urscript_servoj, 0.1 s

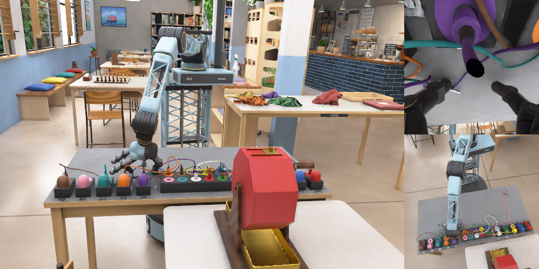R joints 28 76 0 60 -13 67 79, 690 -399 29, -43 -1 -90, -15 -99 9, 73, tips 0 -49 176, 30 124 157, 0 47 178, -30 124 157. Torso joints 640. Base. Camera 1984 -549 614, -91 29 -31, 30 95 4
servoj([0.4824, 1.3278, -0.0062, 1.0415, -0.2263, 1.1747, 1.3844])
rq_move(132)
set_thumb([0.000, -0.049, 0.176])
set_index([0.030, 0.124, 0.157])
set_middle([0.000, 0.047, 0.178])
set_ring([-0.030, 0.124, 0.157])
set_torso([0.640])
set_base([0.000, 0.000, 0.0000])

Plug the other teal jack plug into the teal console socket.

servoj([0.4749, 1.2926, -0.0123, 1.1320, -0.2281, 1.1195, 1.4006])
set_thumb([0.000, -0.050, 0.176])
set_index([0.030, 0.125, 0.157])
set_middle([0.000, 0.046, 0.178])
set_ring([-0.030, 0.125, 0.157])
set_base([0.000, 0.000, -0.0002])
